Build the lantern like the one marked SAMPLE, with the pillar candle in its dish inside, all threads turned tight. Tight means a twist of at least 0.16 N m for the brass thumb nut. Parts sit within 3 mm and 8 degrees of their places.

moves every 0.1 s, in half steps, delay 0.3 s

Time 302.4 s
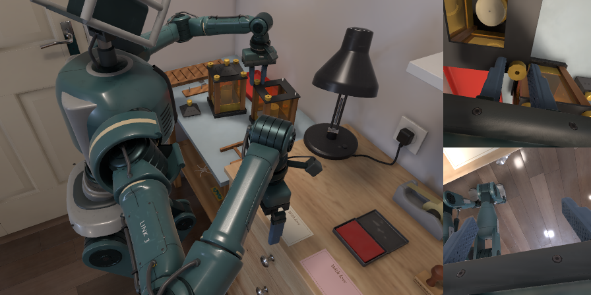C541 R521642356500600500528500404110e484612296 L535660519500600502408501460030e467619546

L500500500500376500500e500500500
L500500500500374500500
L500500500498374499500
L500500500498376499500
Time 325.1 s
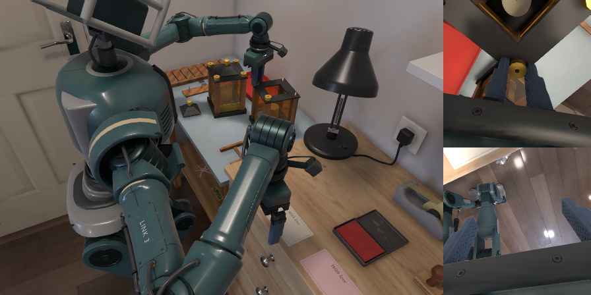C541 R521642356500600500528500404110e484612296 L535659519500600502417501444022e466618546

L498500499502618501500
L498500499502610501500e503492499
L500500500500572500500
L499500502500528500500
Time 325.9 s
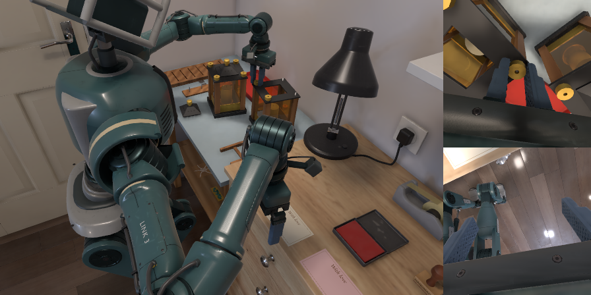C541 R521642356500600500528500404110e484612296 L534659519500600502422499563020e466617546

L501500503500554500500
hold
hold
hold
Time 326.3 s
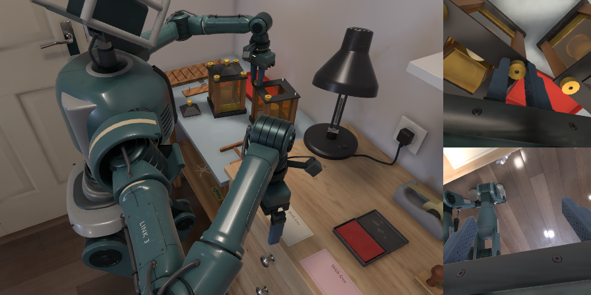C541 R521642356500600500528500404110e484612296 L534659519500600502442498581020e466618546

hold
hold
L502500501500502500511
hold
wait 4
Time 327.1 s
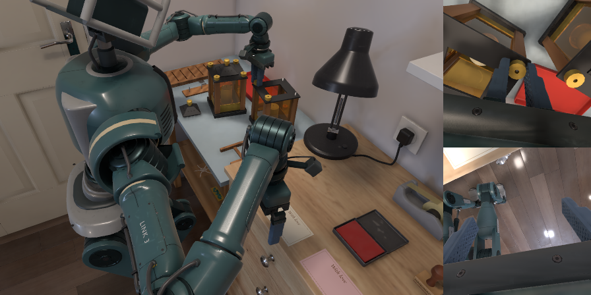C541 R521642356500600500528500404110e484612296 L534659519500600502445498584020e466618546

hold
hold
hold
hold
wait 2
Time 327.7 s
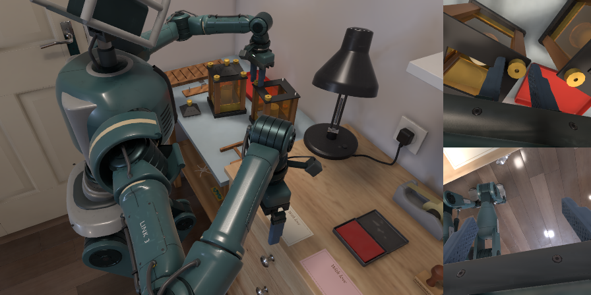C541 R521642356500600500528500404110e484612296 L535659519500600502446498584031e466618546

hold
L500502500
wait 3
L500486500
L501472498500498500540
L504466491500488500540
L508472484500472500540
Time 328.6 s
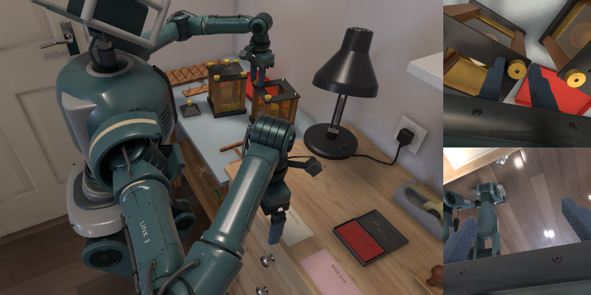C541 R521642356500600500528500404110e484612296 L535660519500600502446498584031e466618546

L516482472500446500539
L523492460500426500500e533490479
L526500453500414500500
L528500449500408500500
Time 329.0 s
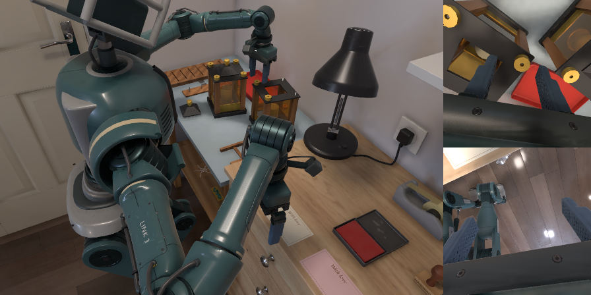C541 R521642356500600500528500404110e484612296 L536653516500600502429499571061e470615544

L528500449500404500500
L528498449500406500500
L528498449500406500500
L527500448500406500500
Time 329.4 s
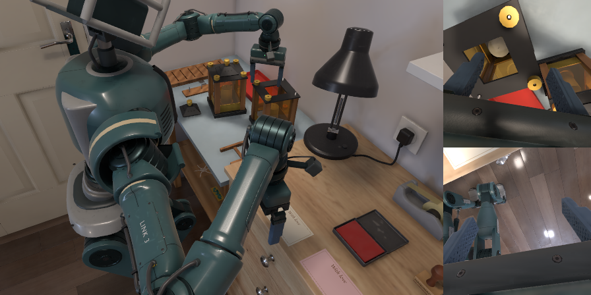C541 R521642356500600500528500404110e484612296 L542653505500600503401500514082e478615538

L528502449500406500500e533496464
L528506449500404500500
L528508449501404498500
L527512448500406500500
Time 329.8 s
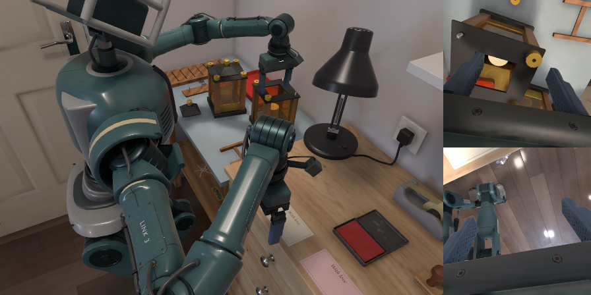C541 R521642356500600500528500404110e484612296 L548653495500600503414501449082e485615531

L528512449500406500500
L527514451500408500500
L523520458500420500500
L517530466500438500500e517508470
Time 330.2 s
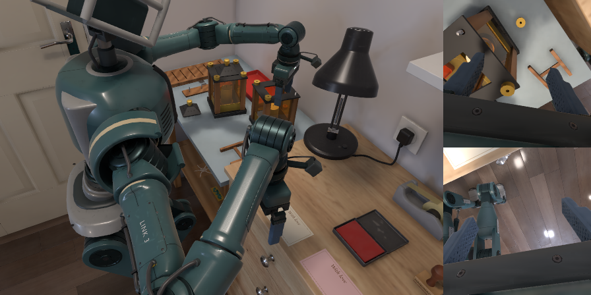C541 R521642356500600500528500404110e484612296 L554655484500600503466503406082e492616522

L510552480500462500500
L504570493
L500564500
L500544500501500498500
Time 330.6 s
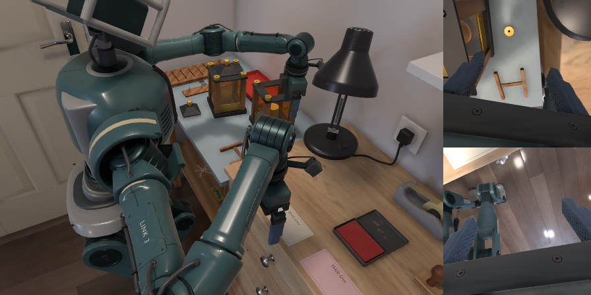C541 R521642356500600500528500404110e484612296 L558661477499600503511503401082e496619515

L500520500
L500508500500500500500
hold
hold
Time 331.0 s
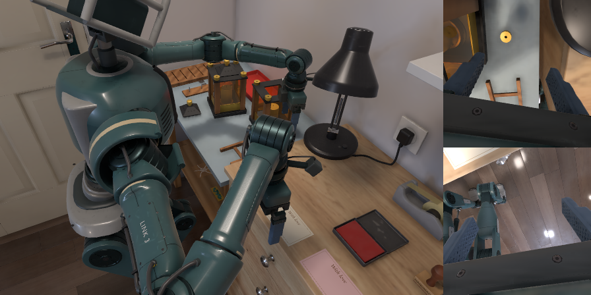C541 R521642356500600500528500404110e484612296 L558671477500600503512503401082e495624515

L501508498
L503520499
L503538499
L502548501
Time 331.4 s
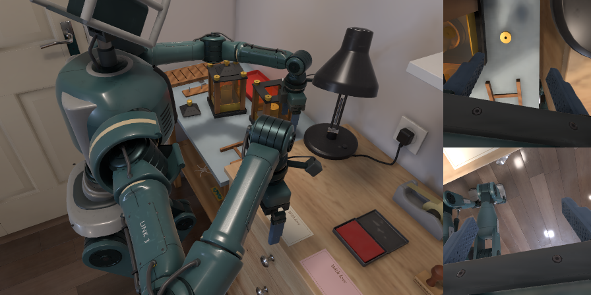C541 R521642356500600500528500404110e484612296 L559672477499600503512503401082e495624515

L500554500
L500556500
L501556498
L500552500
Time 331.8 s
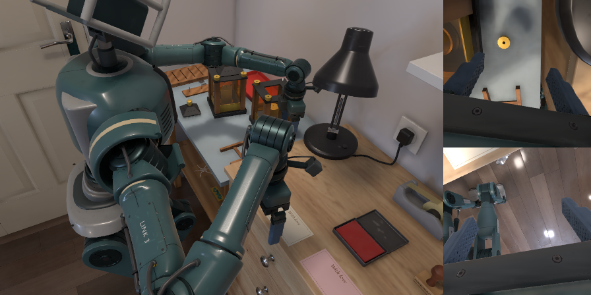C541 R521642356500600500528500404110e484612296 L559681477499600503512503401082e495629514

L500542500e498512496
L500528500
L500514500
hold
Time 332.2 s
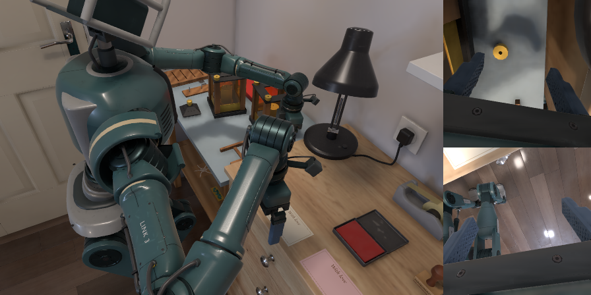C541 R521642356500600500528500404110e484612296 L559692477499600503512503401082e494633513

L500500500
hold
L500502500
L500508500
L500516500
L500524500498500499500
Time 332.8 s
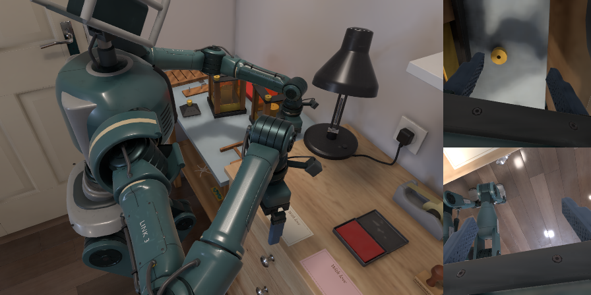C541 R521642356500600500528500404110e484612296 L559694477499600503511503401082e494634513

L500528500
L499526502
L498522499
L500512500
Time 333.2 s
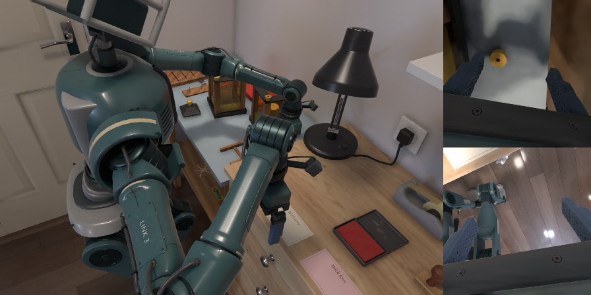C541 R521642356500600500528500404110e484612296 L559698477500600502512502401082e494636512

hold
hold
L500500500500500500460
L500500500500500500460
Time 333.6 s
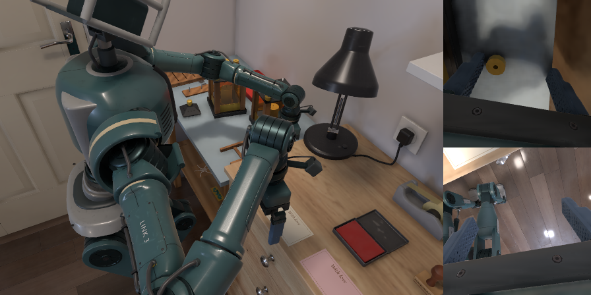C541 R521642356500600500528500404110e484612296 L559701477500600502511502401082e494637512

L500500500500500500460
L500500500500500500460
L500500500500500500460
L500500500500500500462
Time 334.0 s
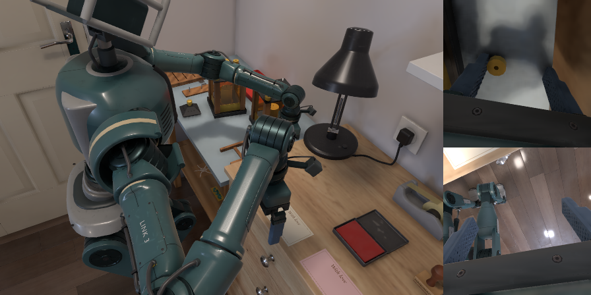C541 R521642356500600500528500404110e484612296 L559701477500600502511502401062e494637512

hold
hold
hold
hold
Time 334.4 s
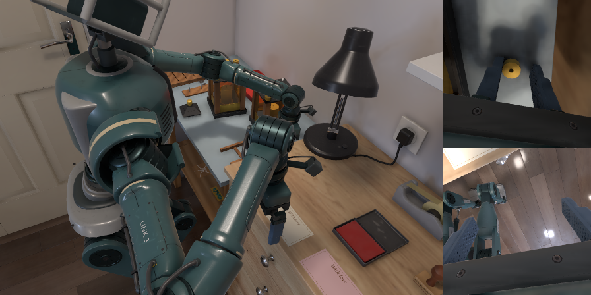C541 R521642356500600500528500404110e484612296 L559701477500600502511502401026e494637512

hold
L500500500500500500494
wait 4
L500488500
L500472500
L500446500
L500426500
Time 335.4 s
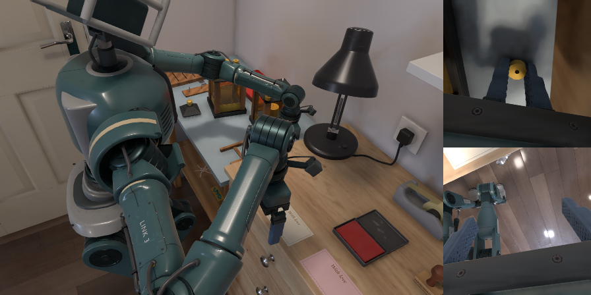C541 R521642356500600500528500404110e484612296 L559701477500600502511502401020e494637512

L501408503500498500500
L502402504500496500500e508450510
L505400515500486500500e508448510
L509402527500474500500e506450509
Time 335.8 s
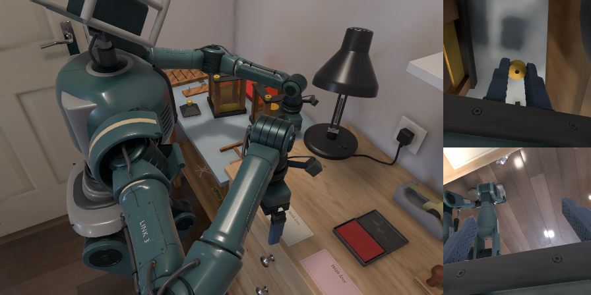C541 R521642356500600500528500404110e484612296 L559686477500600502512502401020e494631514

L514408540499462502500e502454508
L519414551499452502500
L521422559500442500500
L524428566500436500500
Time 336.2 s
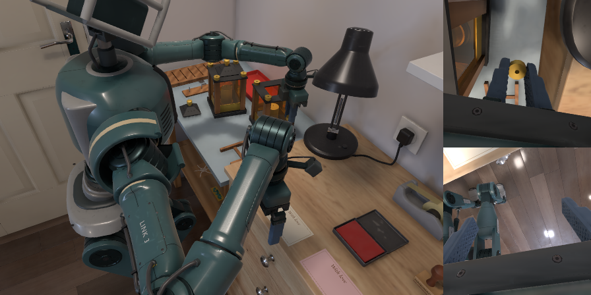C541 R521642356500600500528500404110e484612296 L561666482500600502529502404020e495621517

L526438567500436500500
L524452561500440500500
L518478545503454499500
L511502531501470498500
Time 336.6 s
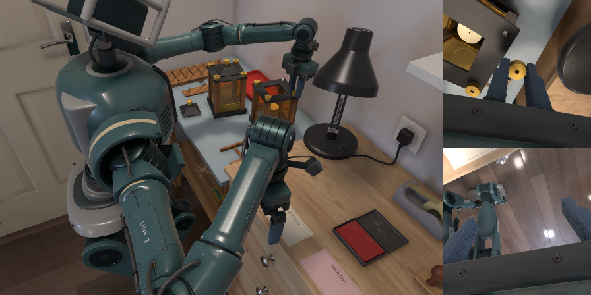C541 R521642356500600500528500404110e484612296 L565651495500600501567501426020e495613517

L506518516500486500500
L503524507
L500518500
L498508499501500498500
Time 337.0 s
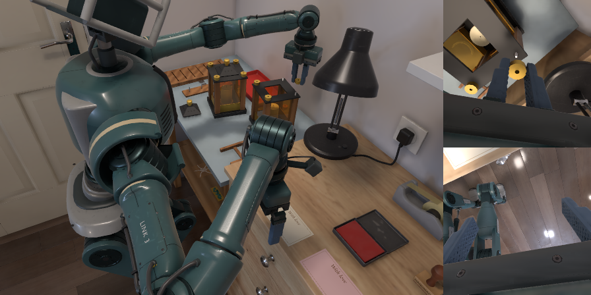C541 R521642356500600500528500404110e484612296 L568649503500600501583501445020e496611516

L500500500
hold
hold
L498504499
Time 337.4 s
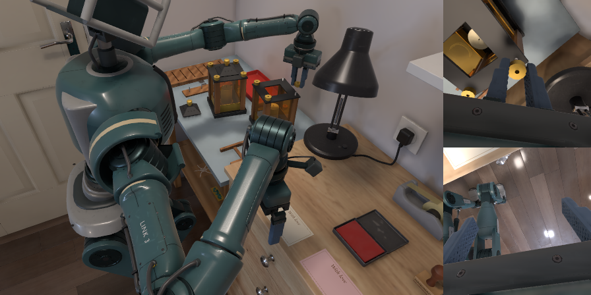C541 R521642356500600500528500404110e484612296 L568651503500600502583501445020e496613516

L498508499
L498512499
L498512499
L497512498499500502500
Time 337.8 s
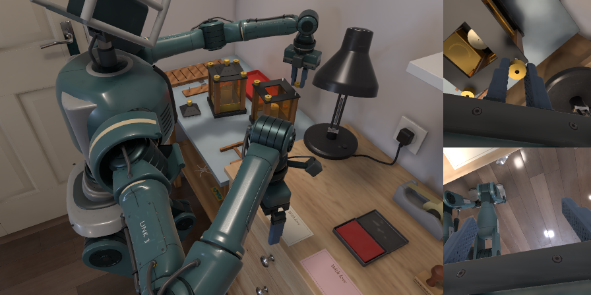C541 R521642356500600500528500404110e484612296 L568652503500600502583501445020e495613517

L497512498
L498512499
L500510500
L500508500
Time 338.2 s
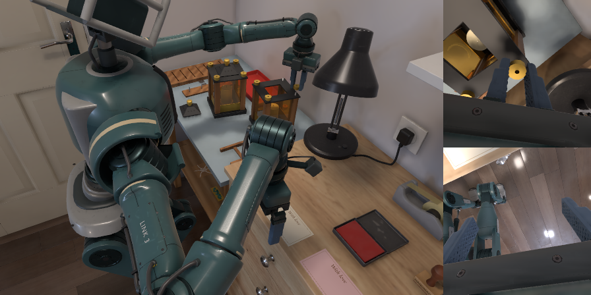C541 R521642356500600500528500404110e484612296 L567655502500600501583501445020e495615517

L500508500
L500508500
L500510500
L500500500
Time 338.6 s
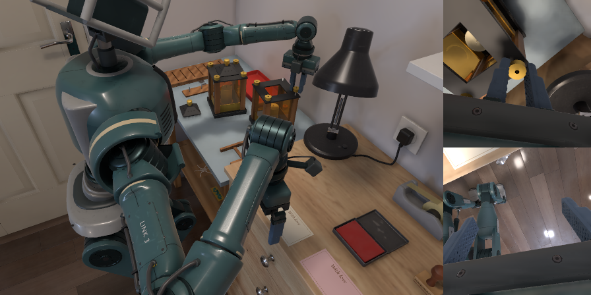C541 R521642356500600500528500404110e484612296 L567656502500600501583501445020e495616517

hold
hold
hold
hold
hold
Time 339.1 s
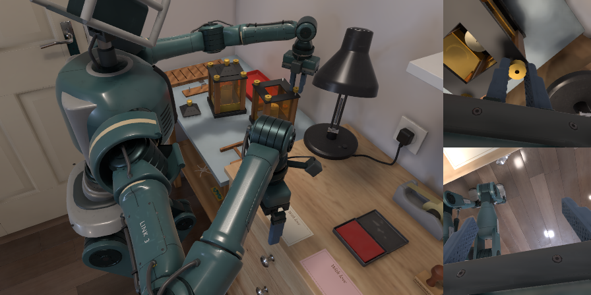C541 R521642356500600500528500404110e484612296 L567656502500600501583501445020e495616517

hold
L500498500
L498494499
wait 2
L500500500502500501500
L500504500
L501508498
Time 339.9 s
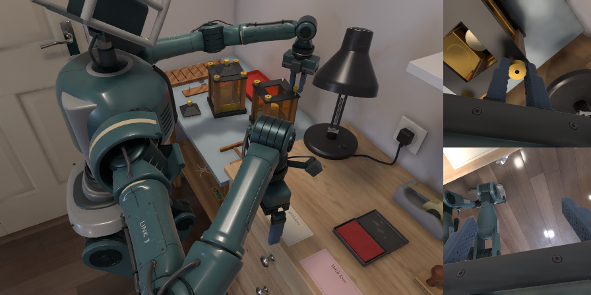C541 R521642356500600500528500404110e484612296 L567656502500600501583501445020e495615517

L500510500
L500510500
L500516500
L500500500
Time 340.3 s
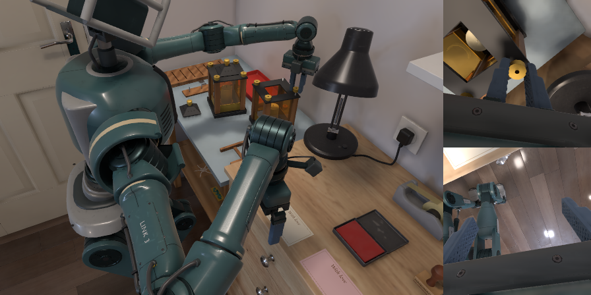C541 R521642356500600500528500404110e484612296 L567656502499600502583502445020e495616517

hold
hold
hold
hold
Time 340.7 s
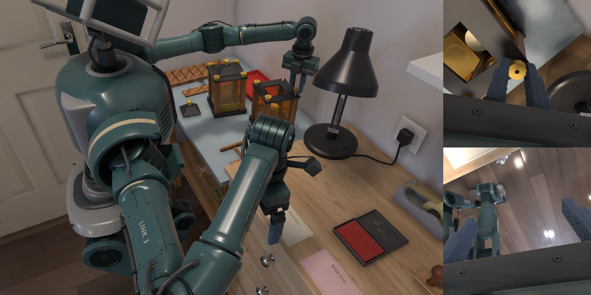C541 R521642356500600500528500404110e484612296 L567656502499600502583502445020e495616517

hold
L500498500
L500494500
L500494500499500497500
hold
L500502500
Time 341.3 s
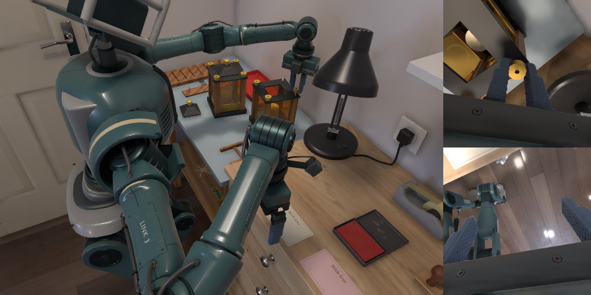C541 R521642356500600500528500404110e484612296 L567656502499600502583502445020e495616517

L500504500
L500508500
L500510500
L499510502
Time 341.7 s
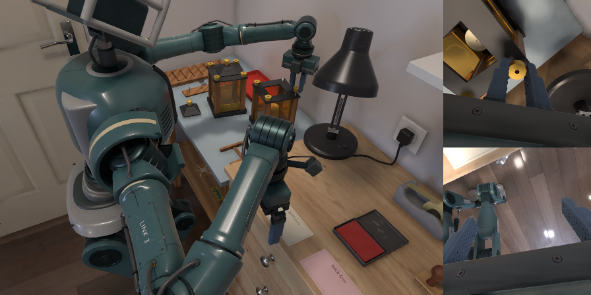C541 R521642356500600500528500404110e484612296 L567656502500600502583501445020e495616518

L500500500
hold
hold
hold
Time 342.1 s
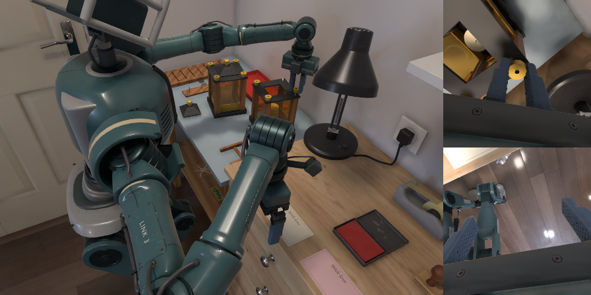C541 R521642356500600500528500404110e484612296 L567657502501600502583500445020e495616518

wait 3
L499504502
L499506502
L499508502
L501510503
hold
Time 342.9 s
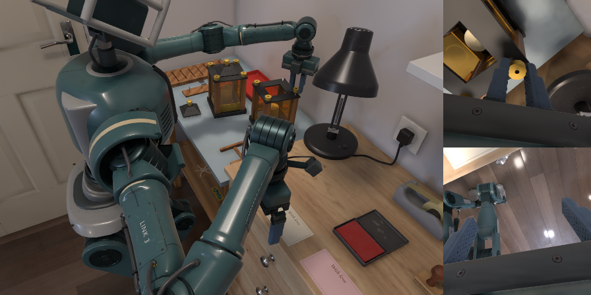C541 R521642356500600500528500404110e484612296 L567657502501600502583500445020e495616518

L499510502
L501510503
L502510501
L500508500
hold
L497510501
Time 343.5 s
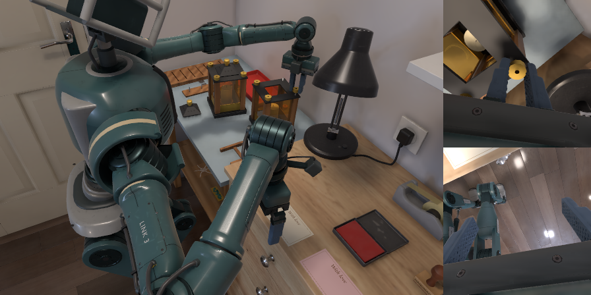C541 R521642356500600500528500404110e484612296 L567657502501600501583500445020e495616518

hold
L498508503
hold
L499510504501500503500
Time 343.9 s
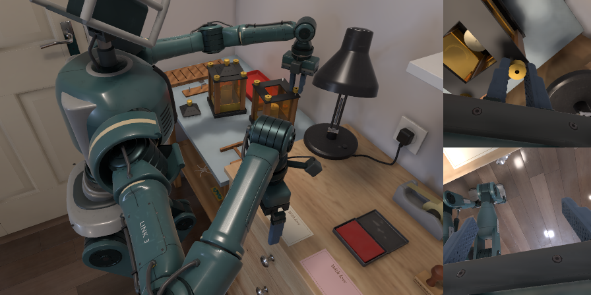C541 R521642356500600500528500404110e484612296 L567657502501600502583500445020e495617518

hold
hold
L502508504
hold
L503510502
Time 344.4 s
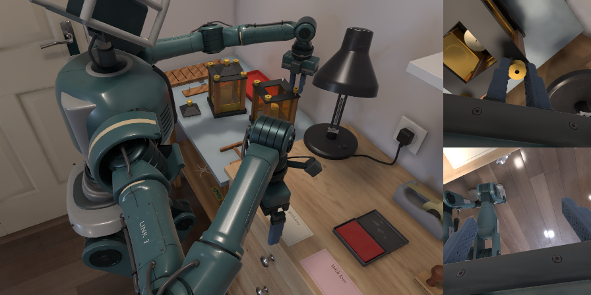C541 R521642356500600500528500404110e484612296 L567657502501600501583500445020e495616518

L503510499
L501510498
L501508496
hold
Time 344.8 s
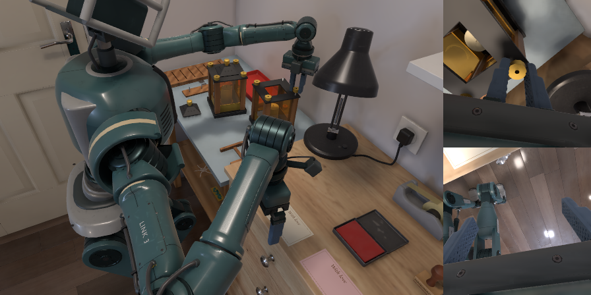C541 R521642356500600500528500404110e484612296 L567657502500600502583501445020e495616517

L499510494
L497510493
L495508492
L500500500
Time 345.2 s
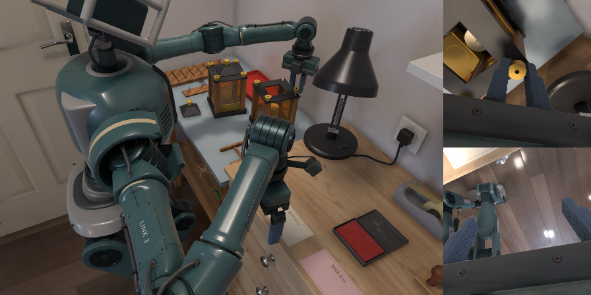C541 R521642356500600500528500404110e484612296 L567657502500600502583501445020e495616517

L501502503
L501504503
L502508501
L500508500
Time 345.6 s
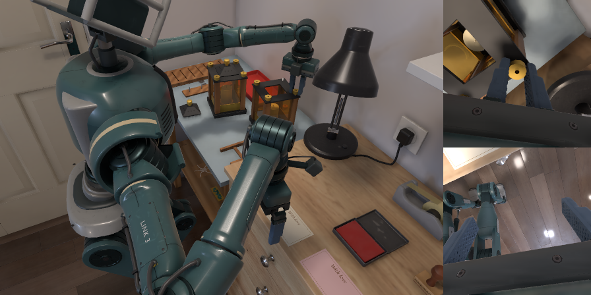C541 R521642356500600500528500404110e484612296 L567658501500600502583501445020e495617517

L499508502
L499510502
L501512503
hold
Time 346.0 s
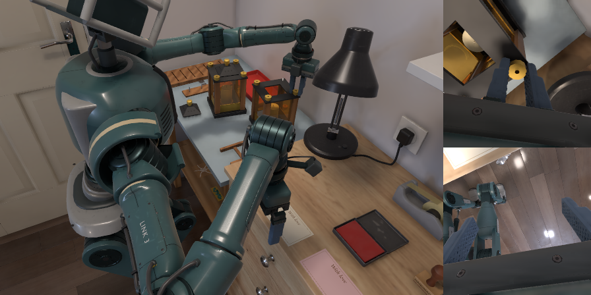C541 R521642356500600500528500404110e484612296 L567658501500600502583501445020e495617517

L502510501
hold
hold
L502502501
hold
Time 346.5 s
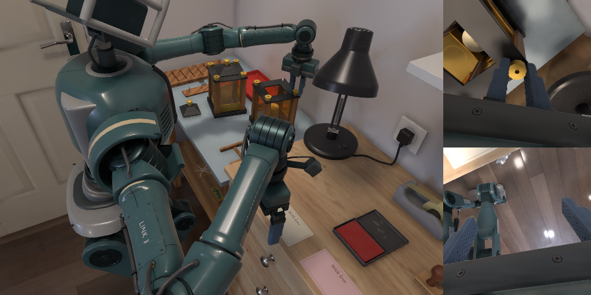C541 R521642356500600500528500404110e484612296 L567658501500600502583501445020e495617517

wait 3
L502504501500546500490
L502506501501592498506
L502506501501614498500
L502506501501614498500
L502506501500616500500e499494502
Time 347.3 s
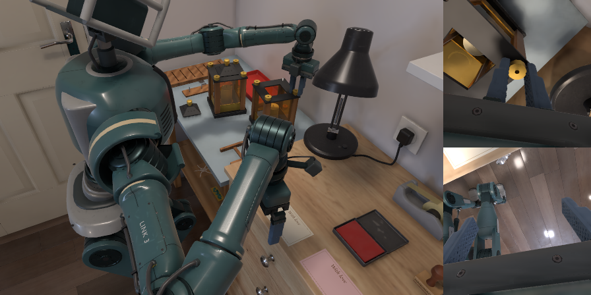C541 R521642356500600500528500404110e484612296 L567659501500600502562501422020e495617517

L502506501500616500500
L502506501500616500500
L502506501500616500500
L502506501501616498500e501494503
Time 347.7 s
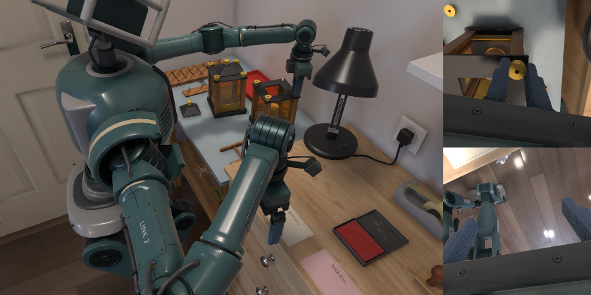C541 R521642356500600500528500404110e484612296 L567659501500600502486502401021e495616517

L502506501501616498500
L502506501500616500500
L502506501500616500500
L502506501501616498500
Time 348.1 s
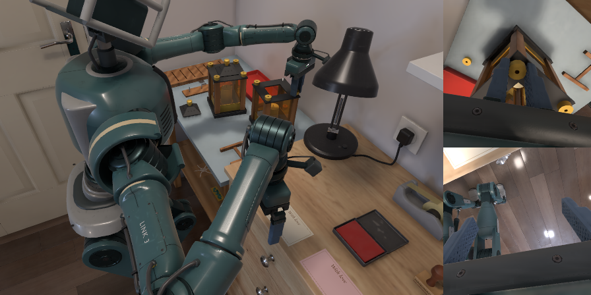C541 R521642356500600500528500404110e484612296 L567659501500600502418501443021e495615518

L502506501499616497500e498494506
L502506501500618500500
L502506501500618500500
L502506501500616500500
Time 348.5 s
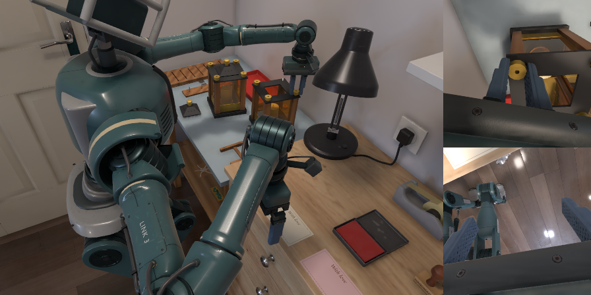C541 R521642356500600500528500404110e484612296 L567659501500600502402500521021e495615518

L502504501501616498500
L502504501499616497500
L502504501498608499500e501496503
L502504501500570500500
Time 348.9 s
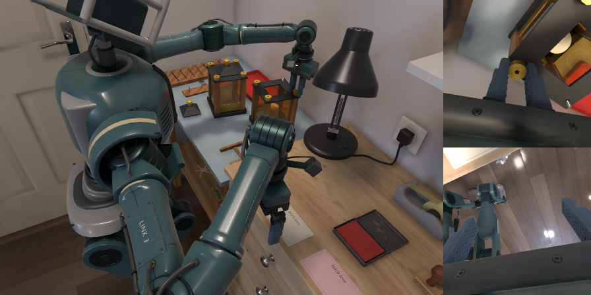C541 R521642356500600500528500404110e484612296 L567659501500600502450498586021e495614518

L503504499500530500500
hold
hold
L500500500
